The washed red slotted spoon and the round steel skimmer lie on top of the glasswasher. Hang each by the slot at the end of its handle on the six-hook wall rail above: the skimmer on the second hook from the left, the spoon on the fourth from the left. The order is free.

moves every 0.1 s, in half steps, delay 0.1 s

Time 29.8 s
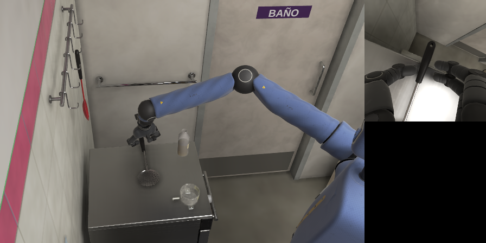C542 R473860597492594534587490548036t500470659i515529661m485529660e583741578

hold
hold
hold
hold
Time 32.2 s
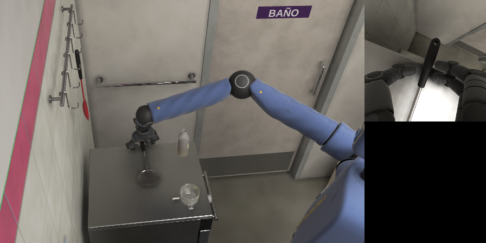C542 R471866597492593535588490547036t500470659i515529661m485529660e580745575

R500508497
R502496496
hold
hold
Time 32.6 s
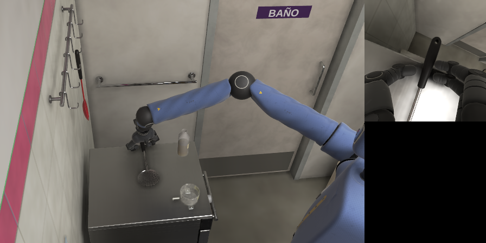C542 R472867597492593535588490547036t500470658i515529661m485529660e580746575

hold
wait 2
Rt500505500i500495499m500496500
Ri500494499m500495500
Rt500505500m500495500
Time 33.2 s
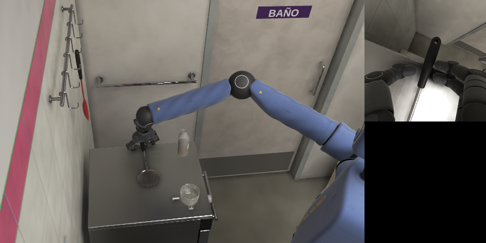C542 R471867597492593535588490547034t500471659i515528660m485528660e580746576

R500498497i500501500m500495500
Rt500502500i500502500m500495500
Rt500502500m500495500
Rt500503500m500495500
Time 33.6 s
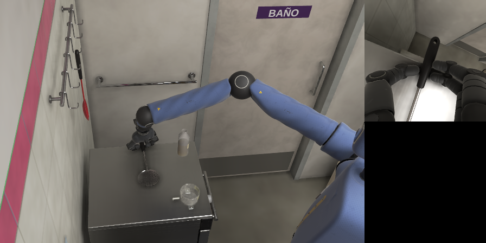C542 R471867597492593535588490547025t500476659i515525660m485522660e580746575

Rt500504500m500495500
Rt500504500m500496501
Rt500503500m500496501
Rt500500498i500498499m500499499
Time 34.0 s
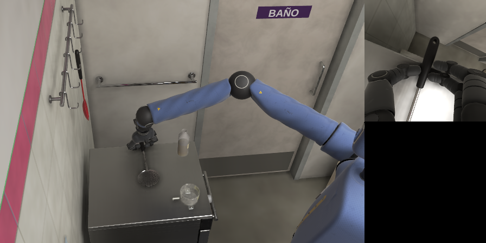C542 R471867597492593535588490547019t500479659i515526660m485517660e580746575

Rt500505496i500494498m500495497
Rt500510494i500490496m500491495
Rt500509495m500492496
Rt500510495m500491496
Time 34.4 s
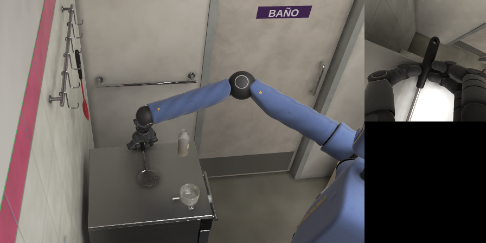C542 R471867597492593535588490547016t500480658i515522658m485516659e580746575

Rt500510494m500491495
Rt500509496i500495500m500491497
Rt500508496i500496500m500492497
Rm500491496
Rt500510494i500495499m500490495
Rt500511493i500494498m500489494
R500498497t500512493
R500492497t500513493i500492498m500487494
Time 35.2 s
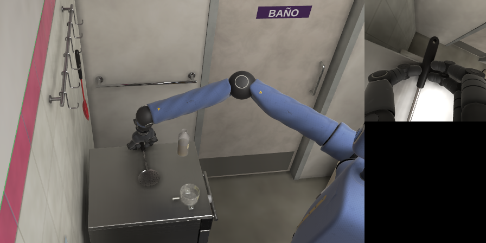C542 R471867597492593535588490547015t500481658i515521658m485516660e580746575

R502482496t500512494i500494499m500488494
R502456496t500509495i500496500m500490495
R501432494i500497500
R502412489499498506500t500511494i500496500m500489494
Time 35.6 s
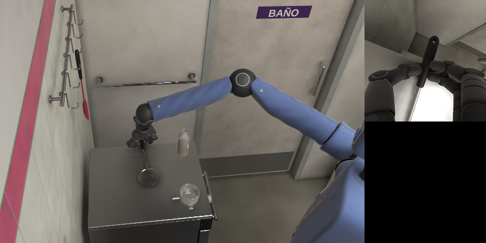C542 R471861597492593535588490547014t500481659i515520658m485515661e581743576

R498400481497496510500t500512492i500495499m500488493
R497400472495492516500t500513491i500494499m500487492
R493404460495490524500
R492406456493488528500
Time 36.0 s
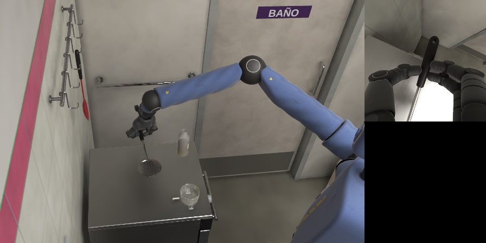C542 R470842593483593534586497550014t500481659i515520658m485515661e589730580

R490406450490486527500
R490406447492484526500e555460539
R489408446492482523500e551464531
R489408446491482522500
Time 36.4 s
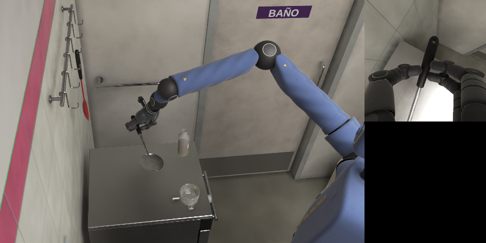C542 R467819582459588526578519560014t500481659i515520658m485515661e602717590

R492408446493482520500
R492406446496482518500
R491408444496482515500
R491408442495480514500
